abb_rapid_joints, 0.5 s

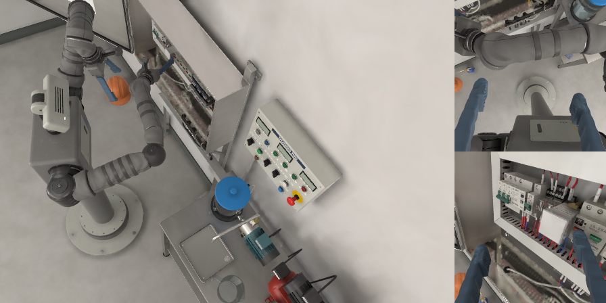R joints 99 -9 -86 91 -155 47 -143, 464 396 1228, 41 87 -26, 90 -34 29, 124. L joints 157 29 -85 98 -94 140 -162, 270 94 1436, 31 0 -95, -14 -99 -4, 124. Camera 393 -787 2525, 22 43 -88, 97 -19 15
T_ROB_R: MoveAbsJ [99.0,-9.0,-85.8,91.1,-155.5,46.5,-142.9], vmax, fine, tool0;
T_ROB_R: g_MoveTo 124.0;
T_ROB_L: MoveAbsJ [157.5,29.3,-84.8,98.4,-94.2,140.1,-162.5], vmax, fine, tool0;
T_ROB_L: g_MoveTo 124.0;

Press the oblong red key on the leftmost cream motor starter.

T_ROB_R: MoveAbsJ [99.0,-11.7,-86.2,84.8,-152.4,42.8,-144.7], vmax, fine, tool0;
T_ROB_L: MoveAbsJ [157.4,29.5,-84.8,98.5,-94.3,140.0,-162.5], vmax, fine, tool0;
